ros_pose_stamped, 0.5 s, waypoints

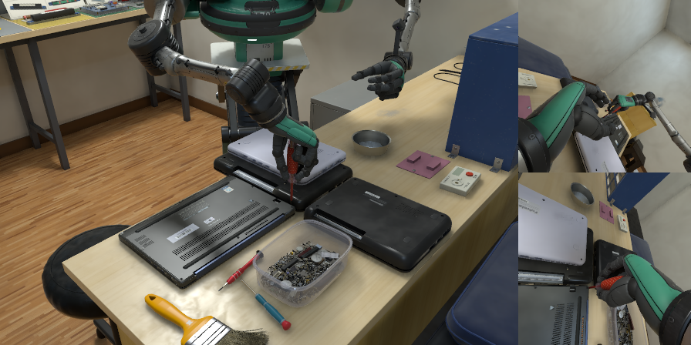R 581 4 101, 9 -7 -99, -21 97 -9, 9, tips 14 33 124, 24 58 126, 5 57 125, -10 43 56, -22 42 51. L 363 211 207, 37 -93 -2, -93 -36 -3, 42, tips 15 -18 124, 23 -75 126, 6 -75 125, -10 -40 66, -21 -39 60. Base. Camera 1373 -137 584, -85 8 -51, 11 99 -2
right_pose: {position: {x: 0.5808, y: 0.0041, z: 0.1014}, orientation: {x: -0.107, y: 0.993, z: -0.040, w: 0.039}}
right_gripper: {position: 0.0092}
right_thumb: {thumb_x: 0.0142, thumb_y: 0.0330, thumb_z: 0.1242}
right_index: {index_x: 0.0245, index_y: 0.0576, index_z: 0.1256}
right_middle: {middle_x: 0.0055, middle_y: 0.0568, middle_z: 0.1250}
right_ring: {ring_x: -0.0098, ring_y: 0.0435, ring_z: 0.0558}
right_little: {little_x: -0.0216, little_y: 0.0423, little_z: 0.0506}
left_pose: {position: {x: 0.3632, y: 0.2110, z: 0.2069}, orientation: {x: 0.584, y: -0.412, z: 0.584, w: 0.385}}
left_gripper: {position: 0.0418}
left_thumb: {thumb_x: 0.0145, thumb_y: -0.0181, thumb_z: 0.1245}
left_index: {index_x: 0.0232, index_y: -0.0748, index_z: 0.1256}
left_middle: {middle_x: 0.0059, middle_y: -0.0749, middle_z: 0.1254}
left_ring: {ring_x: -0.0102, ring_y: -0.0404, ring_z: 0.0661}
left_little: {little_x: -0.0214, little_y: -0.0388, little_z: 0.0596}
base: {forward: 0.0000, left: 0.0000, turn_left: 0.000}

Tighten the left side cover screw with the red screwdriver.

right_pose: {position: {x: 0.5831, y: 0.0058, z: 0.0959}, orientation: {x: -0.106, y: 0.993, z: -0.041, w: 0.039}}
right_gripper: {position: 0.0006}
right_thumb: {thumb_x: 0.0141, thumb_y: 0.0434, thumb_z: 0.1211}
right_index: {index_x: 0.0227, index_y: 0.0511, index_z: 0.1235}
right_middle: {middle_x: 0.0056, middle_y: 0.0525, middle_z: 0.1229}
right_ring: {ring_x: -0.0099, ring_y: 0.0436, ring_z: 0.0557}
right_little: {little_x: -0.0212, little_y: 0.0424, little_z: 0.0505}
left_pose: {position: {x: 0.3632, y: 0.2113, z: 0.2067}, orientation: {x: 0.584, y: -0.412, z: 0.584, w: 0.385}}
left_gripper: {position: 0.0420}
left_thumb: {thumb_x: 0.0146, thumb_y: -0.0182, thumb_z: 0.1245}
left_index: {index_x: 0.0232, index_y: -0.0749, index_z: 0.1255}
left_middle: {middle_x: 0.0059, middle_y: -0.0750, middle_z: 0.1254}
left_ring: {ring_x: -0.0102, ring_y: -0.0405, ring_z: 0.0656}
left_little: {little_x: -0.0211, little_y: -0.0388, little_z: 0.0596}
